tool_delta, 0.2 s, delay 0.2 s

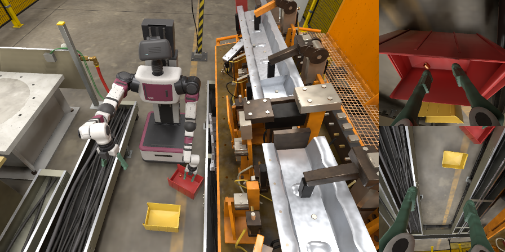R -351 906 532, 8 98 -20, 97 -12 -21, 100. L 3 1512 773, -20 96 -21, 96 14 -25, 44. Camera 1620, 0 76 65, 100 -1 0

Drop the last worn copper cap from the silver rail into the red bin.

R500500500 L487492449500500500540
